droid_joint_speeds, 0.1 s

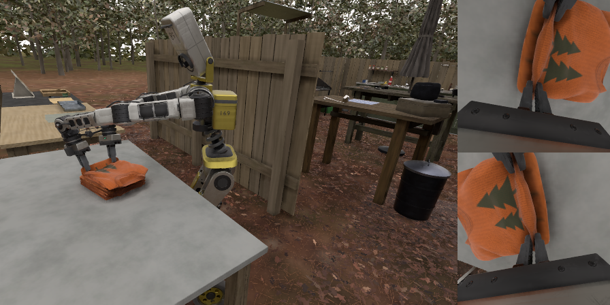R joints 75 14 -88 75 90 -73 9, 465 22 853, -11 27 -96, 75 -61 -26, 7. L joints 83 1 -108 27 107 -92 -104, 548 121 853, -28 5 -96, -75 62 26, 7. Torso joints 409. Base. Camera 86 1218 1347, -15 -92 -35, -99 14 6

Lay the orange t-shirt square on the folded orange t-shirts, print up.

[0.00, -0.01, 0.00, -0.02, 0.01, 0.00, -0.02, 0.82, 0.00, -0.02, 0.00, -0.05, 0.00, -0.01, -0.02, 0.82, 0.000, 0.000, 0.000, 0.00]
